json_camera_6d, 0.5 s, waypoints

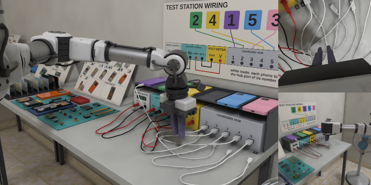R 123 124 825, 9 94 33, 60 22 -77, 16. Camera 407, -1 -96 -27
{"arm": {"position": [0.123, 0.124, 0.825], "rotation": [0.796, -0.264, 0.545, 0.599, 0.215, -0.771], "gripper": 0.016}}

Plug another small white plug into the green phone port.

{"arm": {"position": [0.131, 0.169, 0.833], "rotation": [0.801, -0.263, 0.538, 0.592, 0.215, -0.776], "gripper": 0.016}}
